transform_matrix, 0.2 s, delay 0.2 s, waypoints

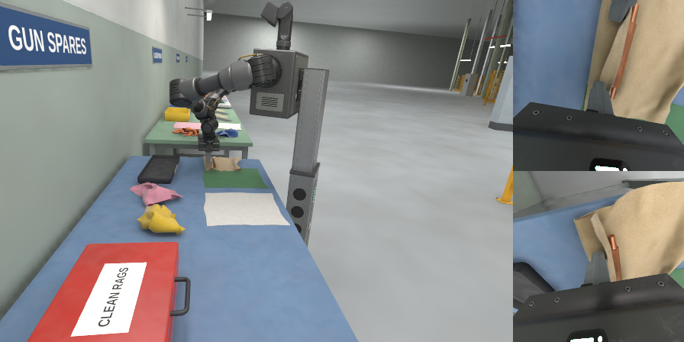R 471 -138 838, -11 20 -97, -88 -48 0, 0. L 417 -37 837, 11 -20 -97, -88 -47 0, 0. Base. Camera -291 1475 1351, 26 -91 -32, -95 -30 7
right matrix: 0.465 -0.879 -0.107 0.471 -0.856 -0.477 0.199 -0.138 -0.226 0.000 -0.974 0.838; gripper: 0.000
left matrix: 0.462 -0.881 0.107 0.417 -0.858 -0.474 -0.197 -0.037 0.224 0.000 -0.975 0.837; gripper: 0.000
base: 0.000 0.000 0.000

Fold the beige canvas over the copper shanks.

right matrix: 0.465 -0.879 -0.107 0.460 -0.856 -0.477 0.198 -0.146 -0.226 0.000 -0.974 0.838
left matrix: 0.462 -0.880 0.107 0.405 -0.858 -0.474 -0.197 -0.044 0.224 -0.001 -0.974 0.837
base: 0.000 0.000 -0.001
